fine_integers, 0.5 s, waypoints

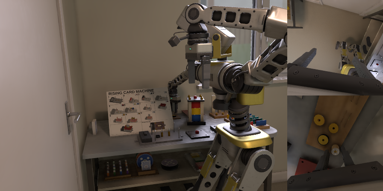R 73 -751 801, 0 0 -100, 62 -78 0, 36. L 269 301 1179, 0 0 -100, 0 -100 0, 110. Base. Camera 549 1037 1293, -13 -97 -19, -99 15 -6
7297,-75092,80137,-29627,-10386,43,3572,26887,30131,117896,-31410,4,-2,11000,0,0,0

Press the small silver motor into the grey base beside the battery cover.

7297,-75070,79516,-29638,-10382,43,0,26883,30145,117892,-31411,3,-4,11000,24,0,0
